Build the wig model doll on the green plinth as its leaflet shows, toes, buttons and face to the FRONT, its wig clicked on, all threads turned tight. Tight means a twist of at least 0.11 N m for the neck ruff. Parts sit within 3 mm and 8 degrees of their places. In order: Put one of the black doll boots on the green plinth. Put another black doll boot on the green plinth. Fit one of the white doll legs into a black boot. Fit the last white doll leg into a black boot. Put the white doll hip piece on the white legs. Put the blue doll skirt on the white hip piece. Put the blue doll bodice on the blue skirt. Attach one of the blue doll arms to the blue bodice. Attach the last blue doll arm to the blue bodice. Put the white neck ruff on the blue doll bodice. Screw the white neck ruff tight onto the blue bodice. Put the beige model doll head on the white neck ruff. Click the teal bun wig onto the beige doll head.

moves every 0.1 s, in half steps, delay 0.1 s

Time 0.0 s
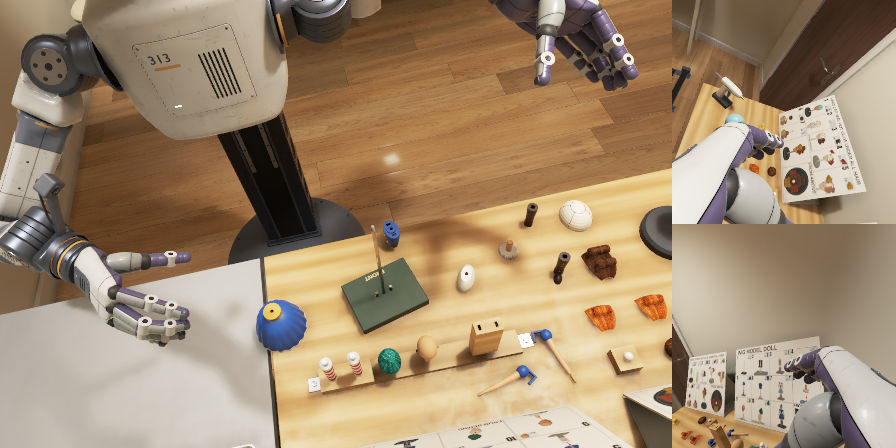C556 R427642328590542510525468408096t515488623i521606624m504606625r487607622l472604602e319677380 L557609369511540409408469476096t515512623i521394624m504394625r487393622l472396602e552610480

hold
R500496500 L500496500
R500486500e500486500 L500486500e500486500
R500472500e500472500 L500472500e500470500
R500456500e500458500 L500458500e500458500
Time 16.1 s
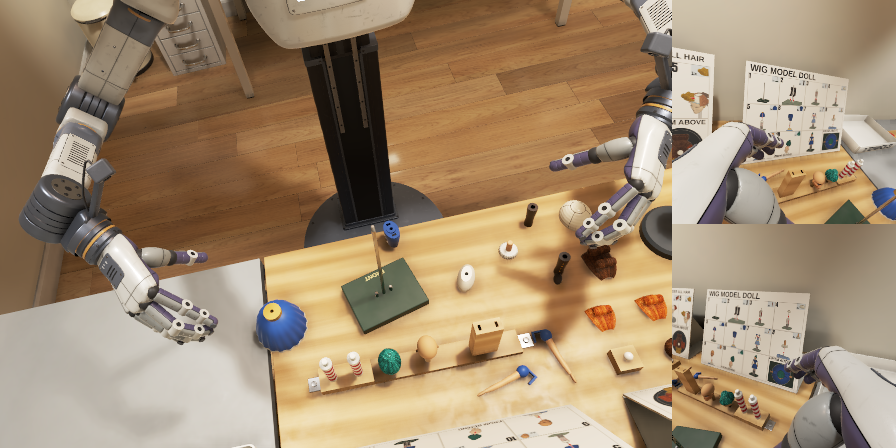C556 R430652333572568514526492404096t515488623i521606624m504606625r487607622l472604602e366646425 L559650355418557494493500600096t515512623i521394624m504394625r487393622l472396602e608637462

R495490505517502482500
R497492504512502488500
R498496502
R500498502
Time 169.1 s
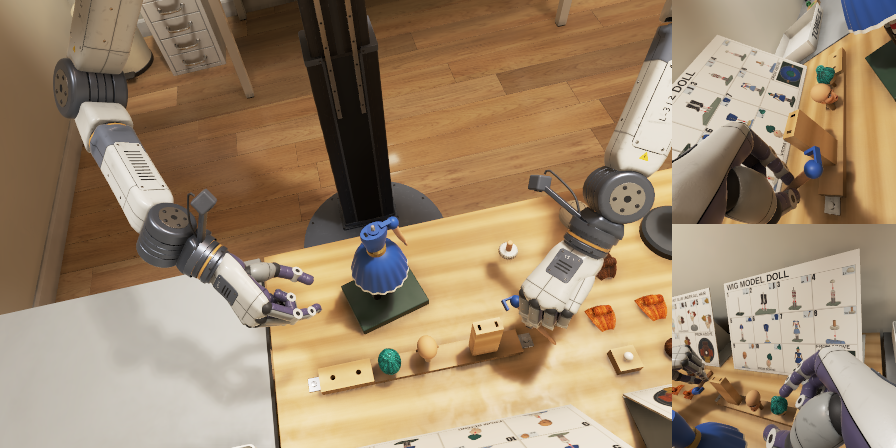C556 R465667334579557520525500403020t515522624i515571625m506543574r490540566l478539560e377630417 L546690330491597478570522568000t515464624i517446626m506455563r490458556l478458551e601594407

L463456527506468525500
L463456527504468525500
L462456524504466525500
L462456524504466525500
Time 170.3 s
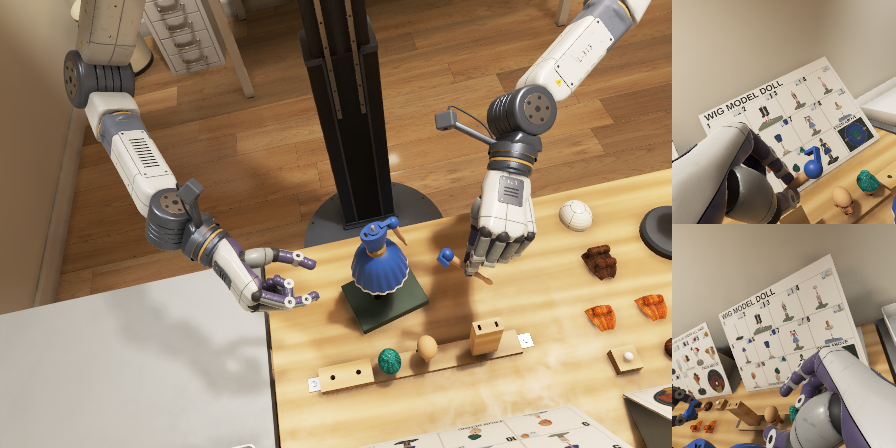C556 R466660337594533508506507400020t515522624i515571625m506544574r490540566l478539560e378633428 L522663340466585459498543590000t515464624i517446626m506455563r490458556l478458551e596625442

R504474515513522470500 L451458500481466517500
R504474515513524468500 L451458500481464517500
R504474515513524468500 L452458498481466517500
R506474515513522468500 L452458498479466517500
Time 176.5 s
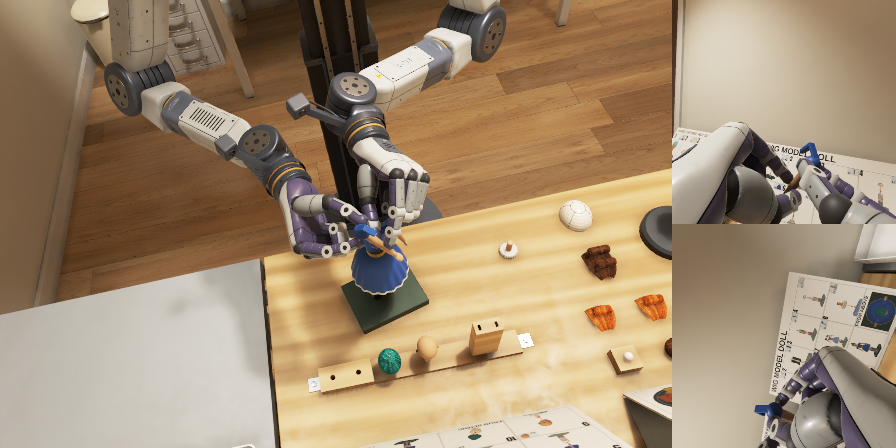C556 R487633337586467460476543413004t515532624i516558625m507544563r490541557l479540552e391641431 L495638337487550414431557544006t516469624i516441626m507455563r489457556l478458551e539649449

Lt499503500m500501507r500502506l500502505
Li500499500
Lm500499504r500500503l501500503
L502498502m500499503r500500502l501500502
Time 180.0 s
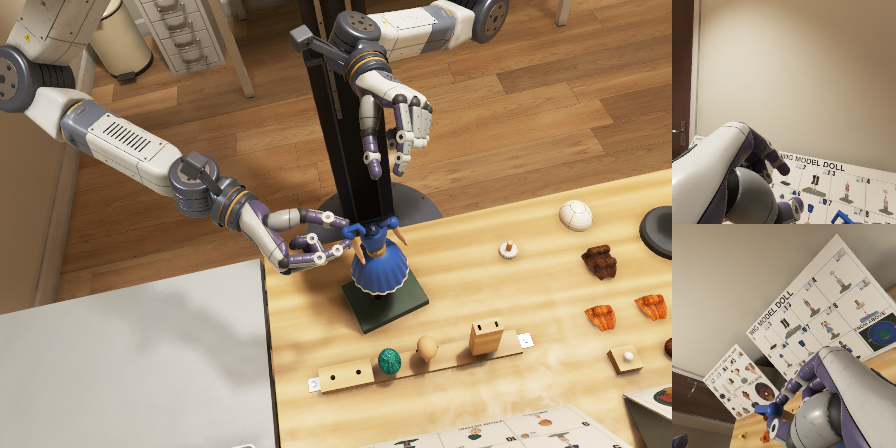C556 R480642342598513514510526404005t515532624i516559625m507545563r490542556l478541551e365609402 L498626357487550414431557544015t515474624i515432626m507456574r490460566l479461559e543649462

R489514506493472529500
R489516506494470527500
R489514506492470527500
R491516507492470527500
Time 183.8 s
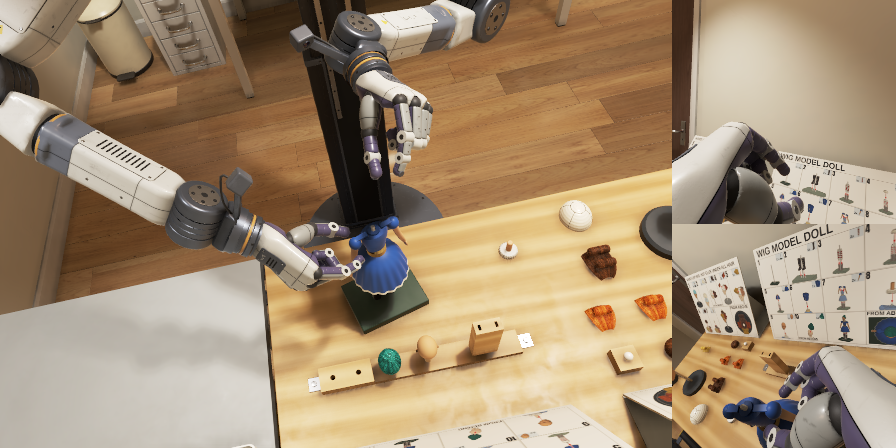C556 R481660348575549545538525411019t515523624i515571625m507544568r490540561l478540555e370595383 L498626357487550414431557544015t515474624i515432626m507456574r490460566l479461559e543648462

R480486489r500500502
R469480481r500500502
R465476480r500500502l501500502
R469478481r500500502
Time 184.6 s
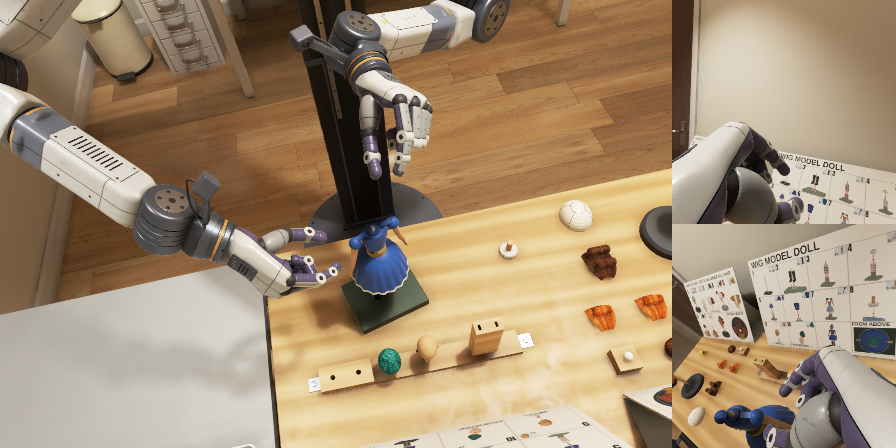C556 R473654343575549545538524411019t515523624i515571625m507544574r490540566l479539559e366593387 L498626357487550414431557544015t515474624i515432626m507456574r490460566l479461559e543648462

hold
R500500500
R498500500 B500501500
R494500499 B500503500
R490500498 B501505500
R486500498 B501507500
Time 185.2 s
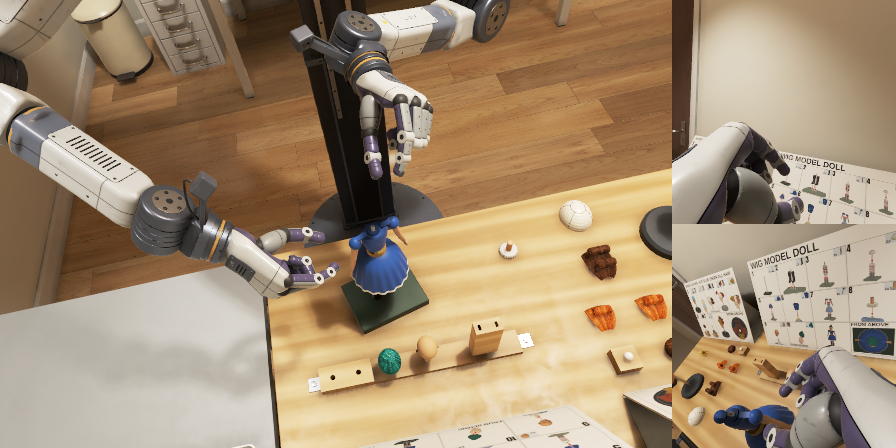C556 R473654343575548545538525411019t515523624i515571625m507544574r490540566l478539559e366593387 L498626357487550414431557544015t515474624i515432626m507456574r490460566l479461559e544648462

R482500497 B500509500
R478500497 B499511500
R474500498 B500512500
R472500496 B501513500
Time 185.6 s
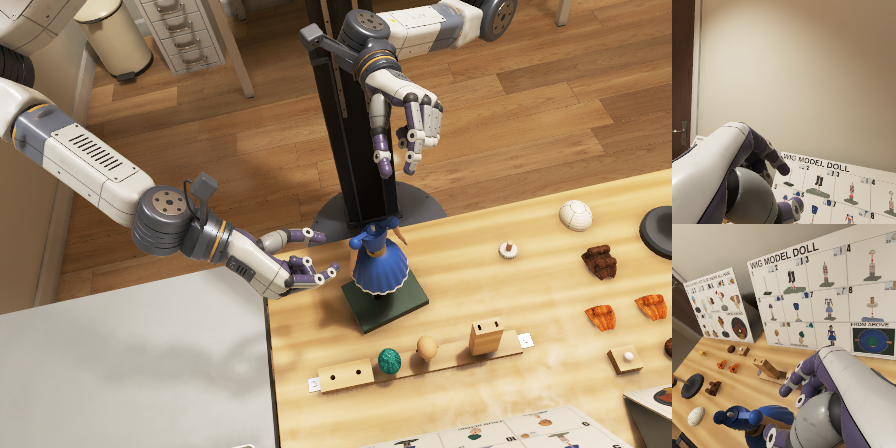C556 R473654343575549545538525411019t515523624i515571625m507544574r490540566l478539559e368593391 L502626357487550414431557544015t515474624i515432626m507456574r490460566l479461559e548648463

R470502495 B500514500
R469502493 B500515500
R466498497 B500516500
R466498497e488490510 B500517500
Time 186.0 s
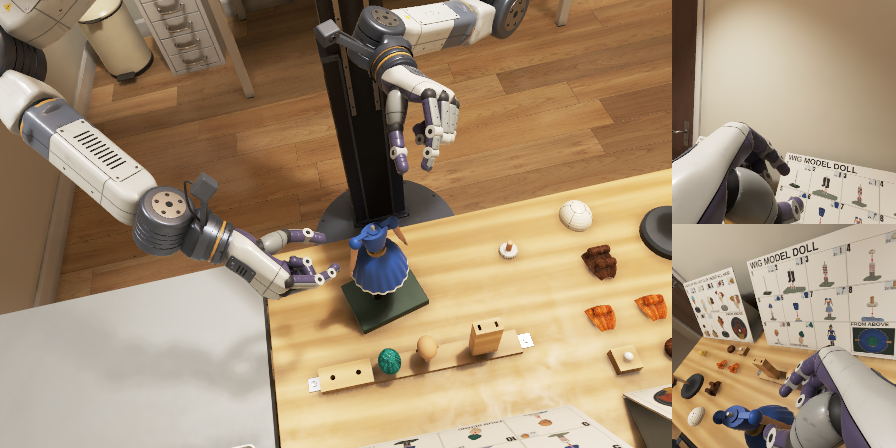C556 R473654343575549545538524411019t515523624i515571625m507544574r490540566l478539559e372593395 L508626358487550414431557544015t515474624i515432626m507456574r490460566l479461559e554648464

R466500497 B500517500
R465500492 B500518500
R465502492 B500517500
R464500494 B501517500
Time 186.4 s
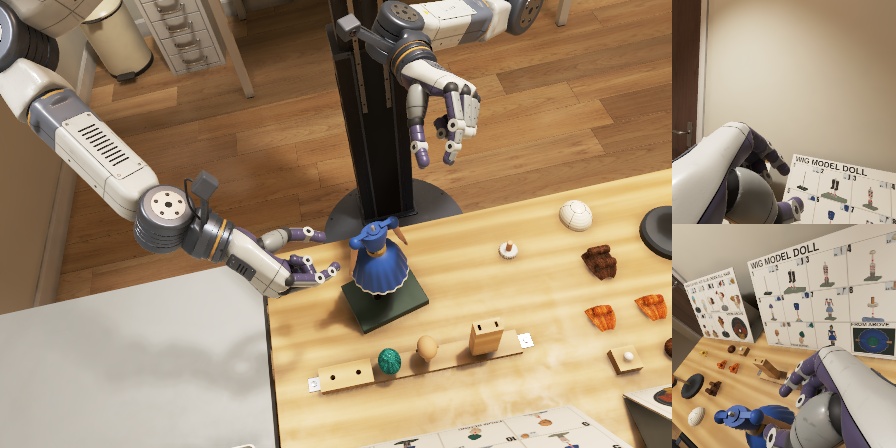C556 R473654343575549545538524411019t515523624i515571625m507544574r490540566l478539559e377592398 L515626359487550414431557544015t515474624i515432626m507456574r490460566l479461559e561649465

R466500497 B500516500
R466500495 B500515500
R470500497 B500514500
R472500496 B500513500
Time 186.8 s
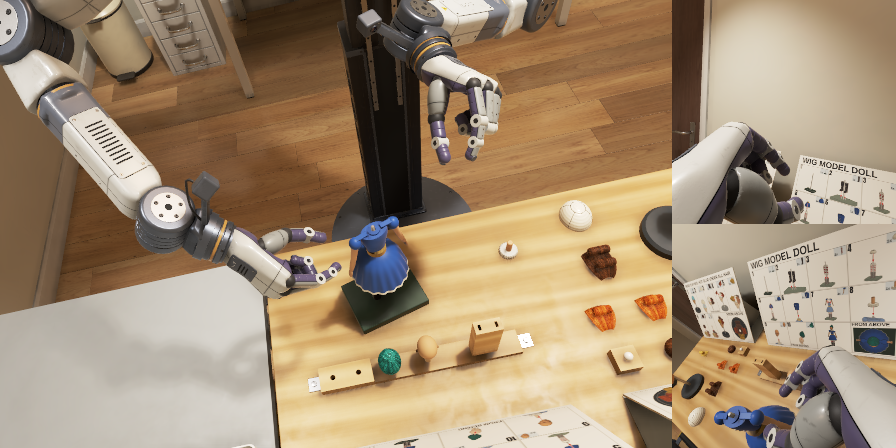C556 R473654343575549545538524411019t515523624i515571625m507544574r490540566l478539559e382591401 L522626360487550414431557544015t515474624i515432626m507456574r490460566l479461559e567649466

R474500496 B500512500
R478500497 B500510500
R482500497 B500508500
R486500498 B500506500
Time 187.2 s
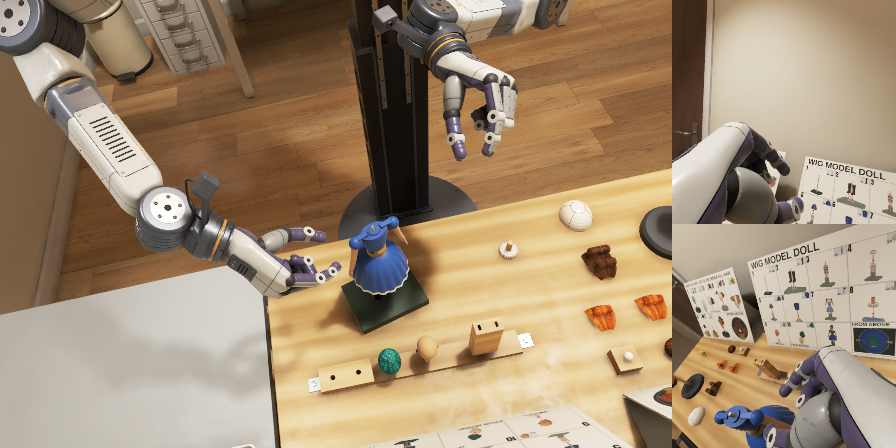C556 R473654343575549545538525411019t515523624i515571625m507544574r490540566l478539559e385590403 L527626361487550414431557544015t515474624i515432626m507456574r490460566l479461559e571649467

R490500498 B500504500
R494502499 B500503500
hold
hold
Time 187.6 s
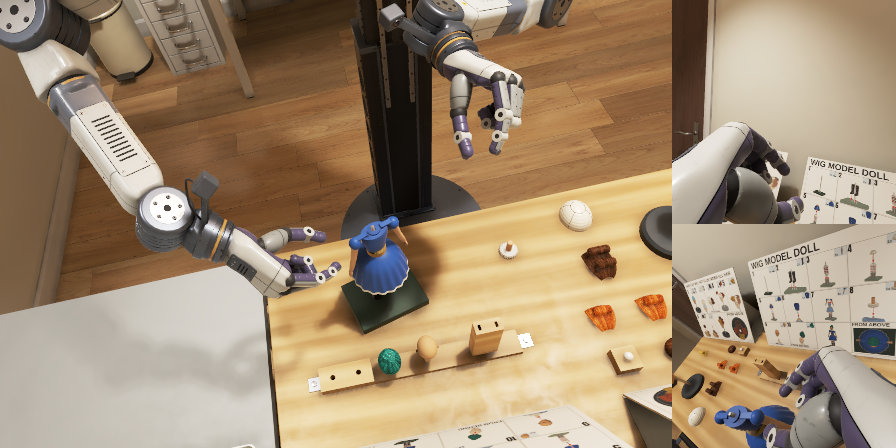C556 R473654343575549545538524411019t515523624i515571625m507544574r490540566l478539559e386590404 L528626361487550414431557544015t515474624i515432626m507456574r490460566l479461559e573649467

hold
hold
R523496508495494505500t500491501i500509500 L509504497507508507500
R552492518490488513500 L517506497514518514500
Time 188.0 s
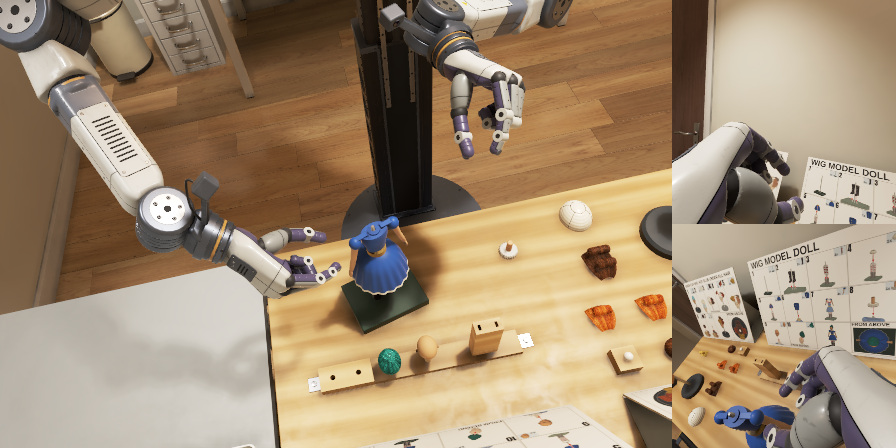C556 R473654343575549545538524411020t515523624i515571625m507544574r490540566l478539559e386590404 L528626361487550414431557544015t515474624i515432626m507456574r490460566l479461559e573649467

R584486530483482519500 L525508496519524519500
R600482534478480523500t500497500 L527508496519526519500
R609482538476476524500 L527510494519528519500
R607486538476476524500e542474430 L525510494519528519500
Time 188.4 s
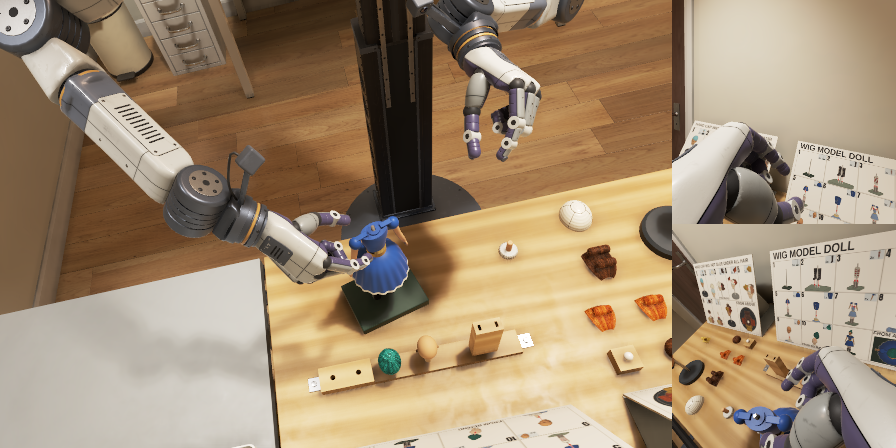C556 R488652349562563547546520413032t515514625i515580625m507544574r490540566l478539559e390588396 L532628361468557424433543560014t515474624i515432626m507456574r490460566l479461559e584647467

R603496537476476524500 L523510494521528520500
R601506537476476524500 L523510494521526520500
R596522536474476524500 L525510494521526520500
R592536535472476522500 L523510494521528522500
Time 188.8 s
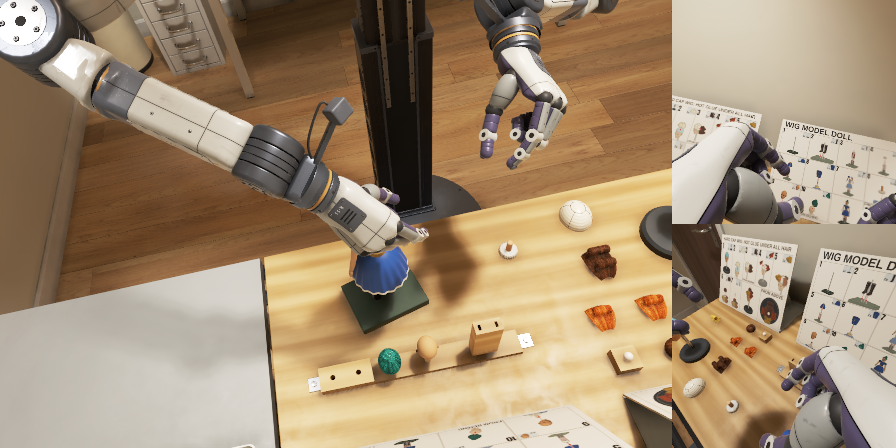C556 R508653356543578544557514419033t515514625i515580625m507544574r490540566l478539559e401586382 L535631360448560440441525576014t515474624i515432626m507456574r490460566l479461559e598643464

R584554532471478520500 L523510496521528522500
R580566531471478518500 L521512495521526520500
R576576530469478517500 L521510495518522517500e579450476
R574580530469476517500 L517508495514518514500
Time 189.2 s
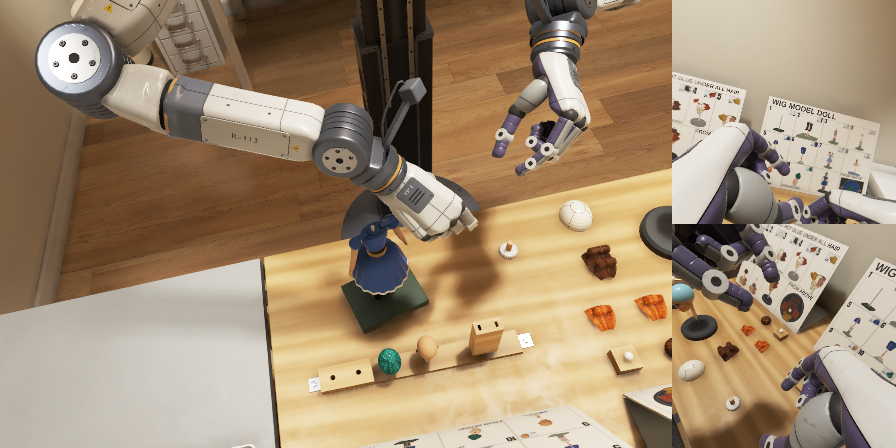C556 R523664362527590534567508426033t515514625i515580625m507544574r490540566l478539559e417597376 L539633360431559458453507588014t515474624i515432626m507456574r490460566l479461559e615635459

R574582530469476517500 L511504498509512509500
R572582530469476517500e594560493
R572582532469478517500e597558499
R572584532469478517500
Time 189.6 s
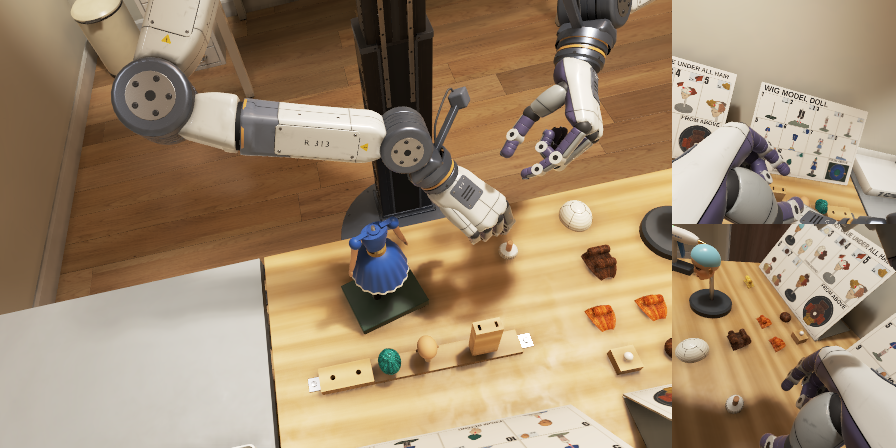C556 R537680367511598518578502437033t515514625i515580625m507544574r490540566l478539559e435609374 L541633360425557466459500591014t515474624i515432626m507456574r490460566l479461559e620631458

R564586529473480516500
R553584523478484513500
R532572513485490508500
R513556506
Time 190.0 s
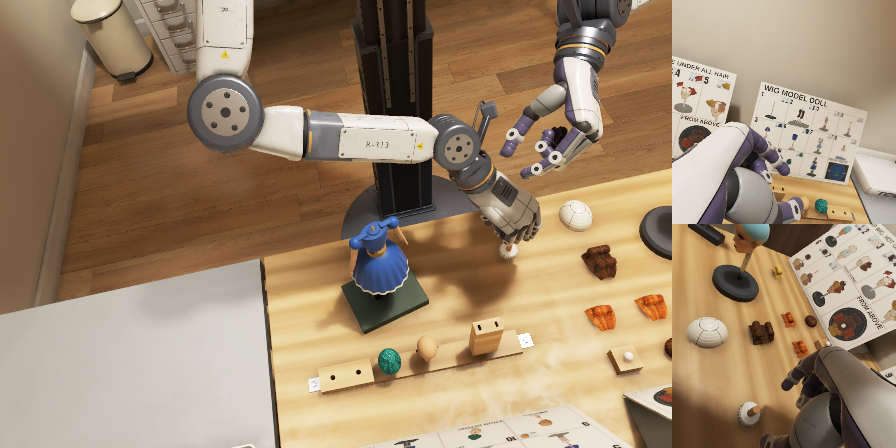C556 R548696372500600502585501447033t515514625i515580625m507544574r490540566l478539559e450619378 L541633360425557466459500591014t515474624i515432626m507456574r490460566l479461559e620631458

R500532502498498500500
R500514502
R500502500
hold
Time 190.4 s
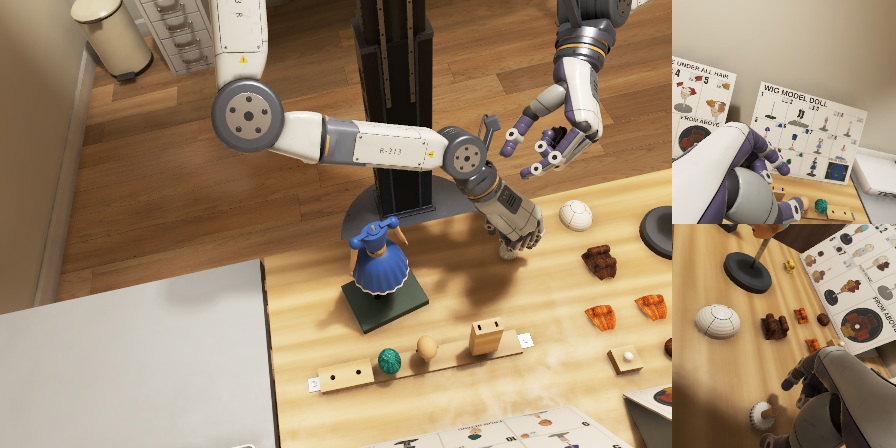C556 R549702372500600500586500448033t515514625i515580625m507544574r490540566l478539559e451621380 L540633360425557466459500591014t515474624i515432626m507456574r490460566l479461559e620631458

hold
R500514500e506500501
R500528498
R500538498
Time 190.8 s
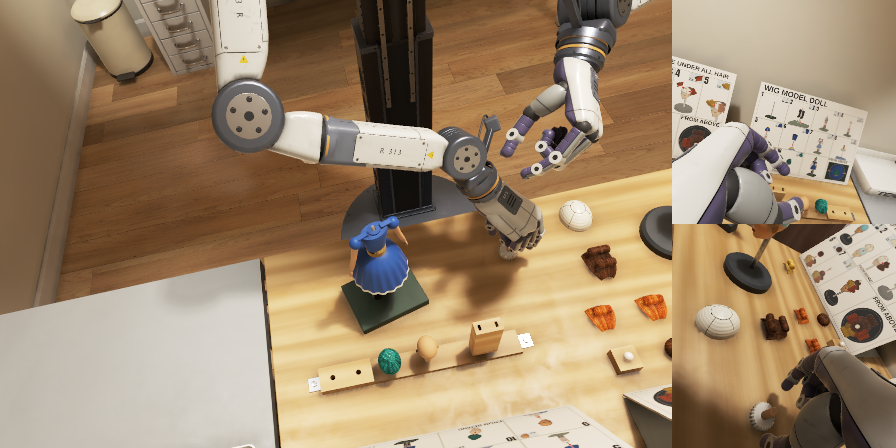C556 R549703372500600500586500448033t515514625i515580625m507544574r490540566l478539559e452621380 L540633360425557466459500591014t515474624i515432626m507456574r490460566l479461559e620631458

R500536500
R500530502
R500522500
R500514498
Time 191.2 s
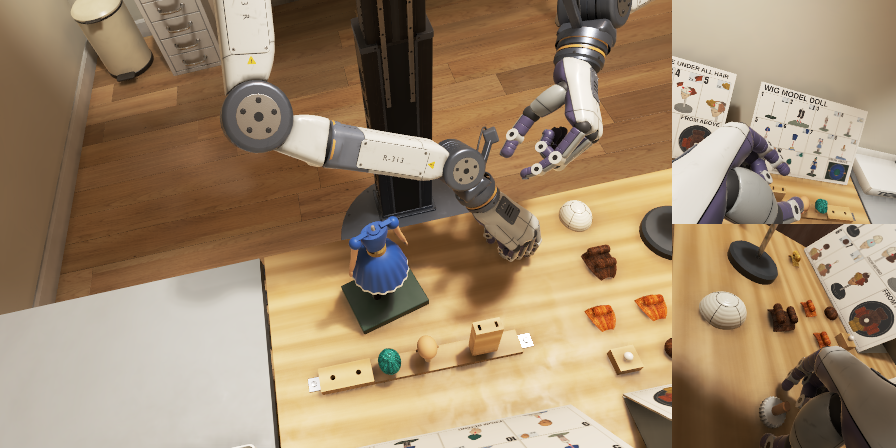C556 R549710372500600500586500448033t515514625i515580625m507544574r490540566l478539559e454624383 L540633360425557466459500591014t515474624i515432626m507456574r490460566l479461559e620631458

hold
hold
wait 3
R500502500
R500504500
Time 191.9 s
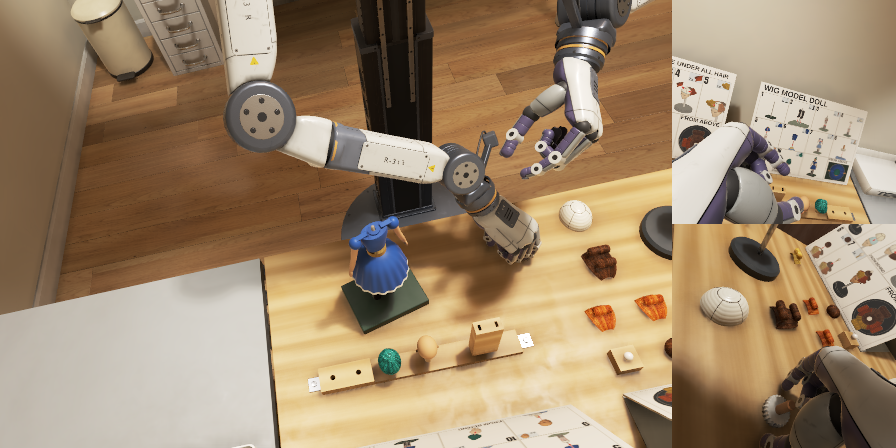C556 R549711372500600500586500448033t515514625i515580625m507544574r490540566l478539559e454624383 L540633360425557466459500591014t515474624i515432626m507456574r490460566l479461559e620631458

R500504500
hold
R500502500
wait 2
Rt500506500i500495500
hold
Ri500495500
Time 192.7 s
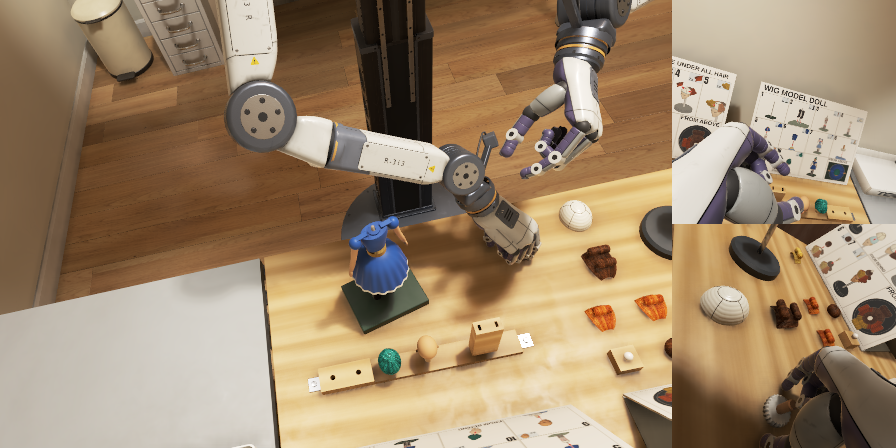C556 R549712372500600500586500448030t515515625i515578625m507544574r490540566l478539559e454624383 L540633360425557466459500591014t515474624i515432626m507456574r490460566l479461559e620631458

Rt500505500i500495500
Rt500505500i500495500
Rt500505500i500495500
Rt500506499i500495500
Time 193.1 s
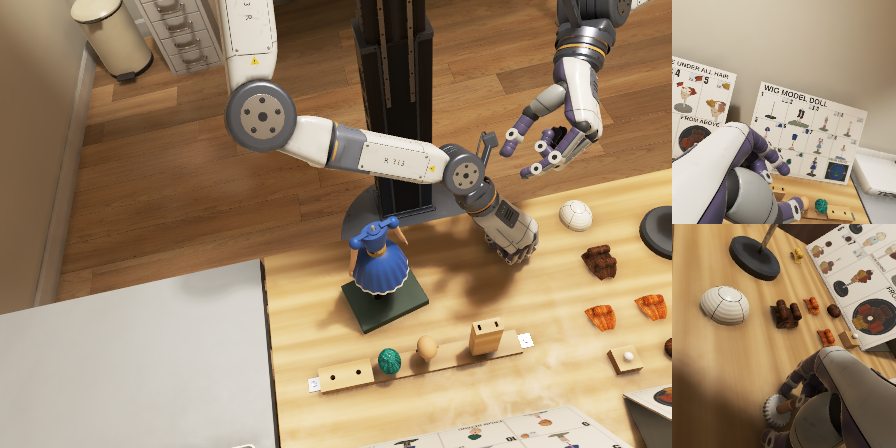C556 R549712372500600500586500448024t515519625i515572626m507544574r490540566l478539559e454624383 L540633360425557466459500591014t515474624i515432626m507456574r490460566l479461559e620631458

Rt500507499i500495500
Rt500506500i500494500
Rt500502499i500497499
Rt501506498i501493498m500500499r500500499l500500499
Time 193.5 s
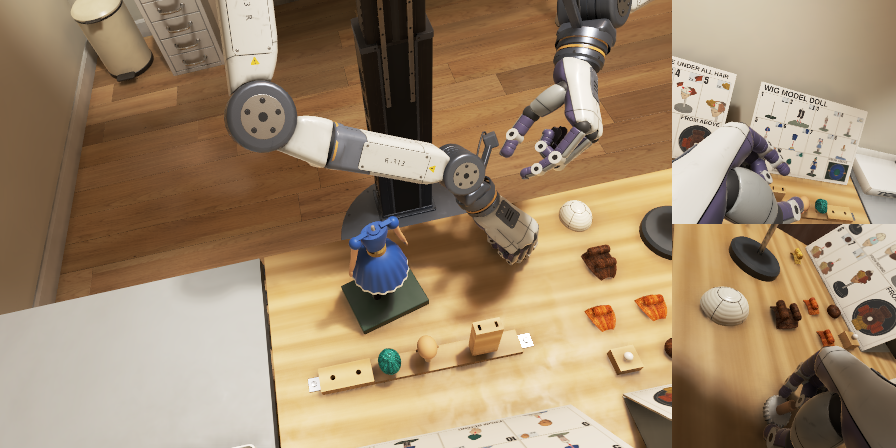C556 R549711372500600500586500448018t515523625i515569626m507544574r490540566l478539559e454624383 L540633360425557466459500591014t515474624i515432626m507456574r490460566l479461559e620631458

Rt501510497i502489497m500500497r500500497l501500497
R498496500t501511498i502488497
R498482502m500500497r500500497l501501497
R500470500m500500497r500500497
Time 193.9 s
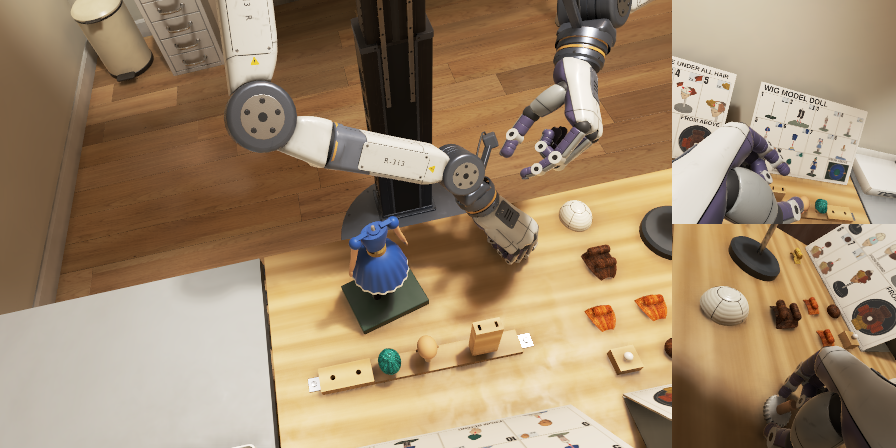C556 R549711372500600500586500448017t515524624i516568625m507544571r490540563l479539557e454624383 L540633360425557466459500591014t515474624i515432626m507456574r490460566l479461559e620631458

R500466500m500500497l500500498
R500476500m500500497r500500497l500500498
R500486500
Rm500500497r500501497l500501498
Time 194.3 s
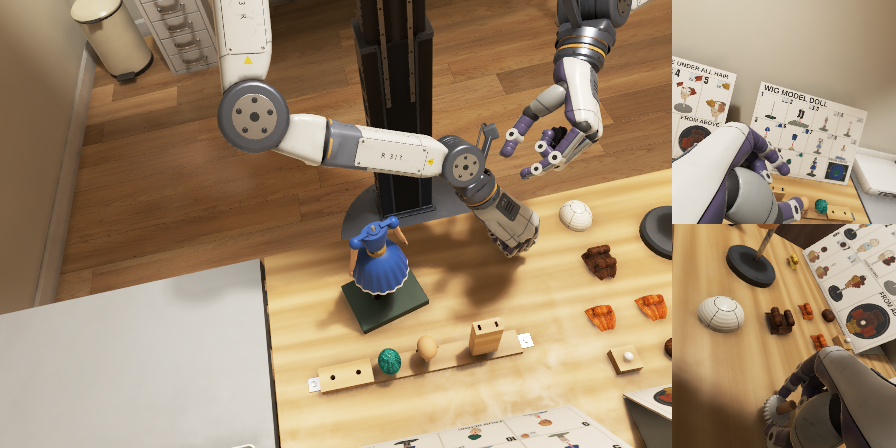C556 R549706372500600500586500448017t515524624i516568625m507544567r490540560l479540554e452622381 L540633360425557466459500591014t515474624i515432626m507456574r490460566l479461559e620631458

hold
Rm500500497l500501498
R498498500m500501498r500501499
R485480495500496500500e484480483
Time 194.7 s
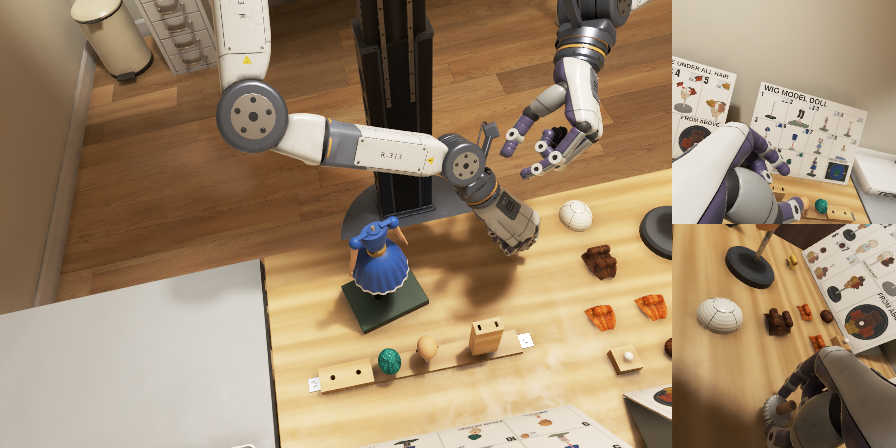C556 R549706372500600500586500448017t515524624i516568625m507544564r490541557l478541552e452622381 L540633360425557466459500591014t515474624i515432626m507456574r490460566l479461559e620631458

R469458491500492500500e464464472
R448434482500488500500m500500499r499501499e442442460
R434418479500486500500e428428458
R427408476500484500500e420414459
